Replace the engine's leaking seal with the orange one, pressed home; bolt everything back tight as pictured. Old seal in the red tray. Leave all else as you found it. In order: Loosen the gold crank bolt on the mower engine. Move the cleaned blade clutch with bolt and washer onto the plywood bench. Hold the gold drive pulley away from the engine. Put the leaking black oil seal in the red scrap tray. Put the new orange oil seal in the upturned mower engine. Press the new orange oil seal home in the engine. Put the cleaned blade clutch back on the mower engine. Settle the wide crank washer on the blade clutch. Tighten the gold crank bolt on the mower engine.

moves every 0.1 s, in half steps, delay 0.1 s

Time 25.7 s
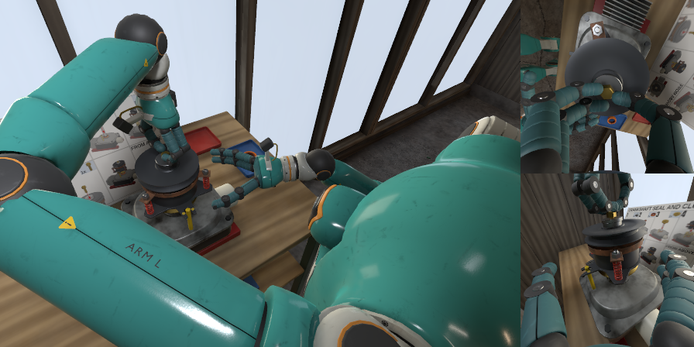C546 R485622362402511486487510599126t500418642i512580643m488580643e606654378 L459606364500600501415500552007t500515630i512487630m488495627e451557290

L503504488498394500500t500491494
L503504488498394500500
L505504489498394500500
L505502489498394500500
L506502491498394500500
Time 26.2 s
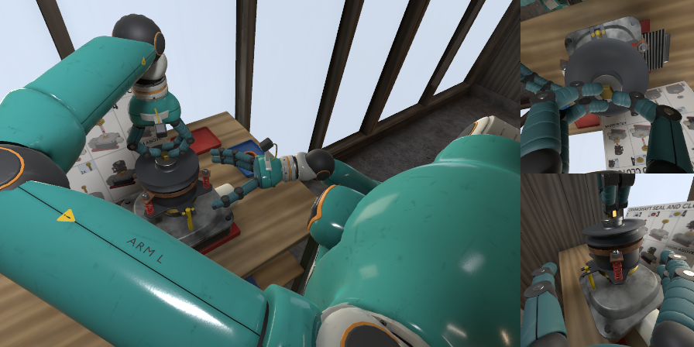C546 R485622362402511486487510599126t500418642i512580643m488580643e606654378 L458606364500600501410501456007t500514629i512486630m488494627e451553289

L508504492498402500500t500490495i500506497m500504498
L508504494498438500500
hold
L507504496500498500500
hold
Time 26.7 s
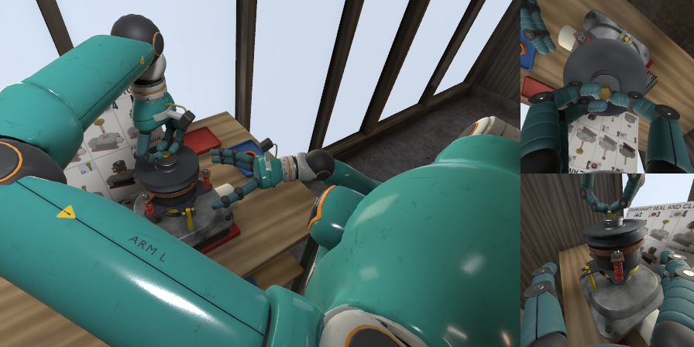C546 R485622362402511486487510599126t500418642i512580643m488580643e606654378 L458606363500600500458501409006t500512629i512485630m488493628e452551289

hold
L502500499500500500500
Lt500493496i500509497m500506497
hold
L502500500
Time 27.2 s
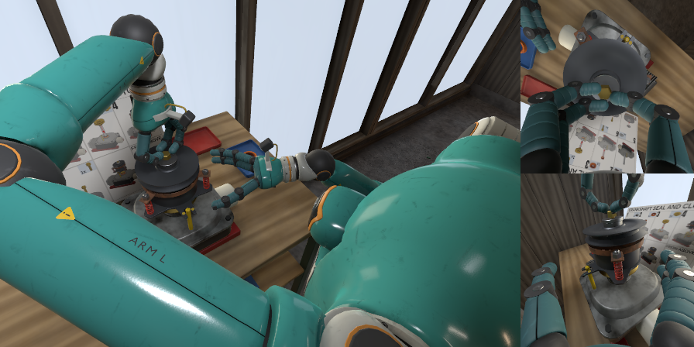C546 R485622362402511486487510599126t500418642i512580643m488580643e606654378 L458606363500600501459501409005t500512629i512484631m488495628e452551288

L500500500500500500500
Lt500492496i500510496m500500501
hold
hold
L500500500
Lt500492495i500511494m500501500
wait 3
L504504501500502500500t500495497i500507497
L508506500498512500500t500499500i500501500
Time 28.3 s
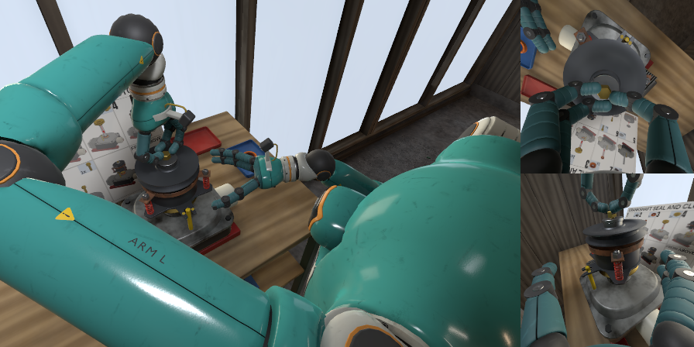C546 R485622362402511486487510599126t500418642i512580643m488580643e606654378 L458606363500600501459501409003t500511629i512484632m488499627e452551288

L508506500498550500500t500501500i500499500m500498500
L506506501500588500500t500503500i500497500m500497500
L503504503500604500500t500505500i500495500m500495500
L501504502500608498500t500508501i500492500m500487502
L500504500500608498500t500510500i500494499m500480504
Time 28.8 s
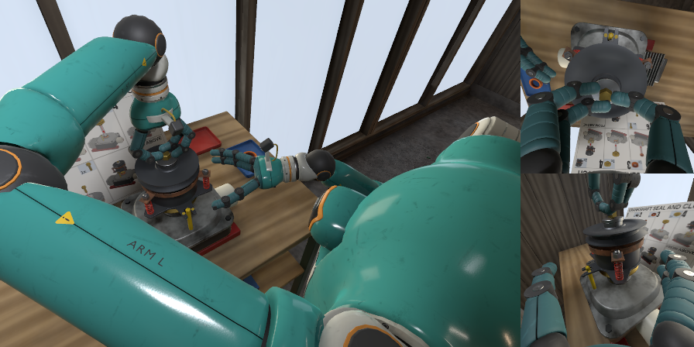C546 R485622362402511486487510599126t500418642i512580643m488580643e606654378 L459606363500600500418500443007t500514629i512482632m488497626e451553289

L500502498500608500500t500506500i500498499m500478505
L502502500500608500500i500501499m500481505
L502502500500606500500m500493503
L500500500500606500500m500502501
L500500500500608498500i500501500m500506500
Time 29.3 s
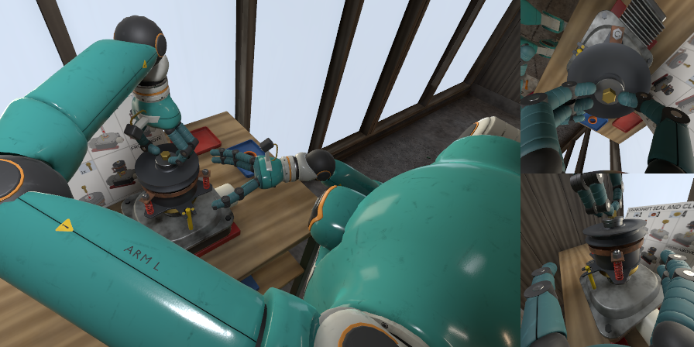C546 R485622362402511486487510599126t500418642i512580643m488580643e606654378 L459606363500600500408500540030t500522629i512478631m488473631e450557289

L500500500500608498500
L500500500500606500500
L500500500502606500500
L500500500500608498500
L500500500500608500500
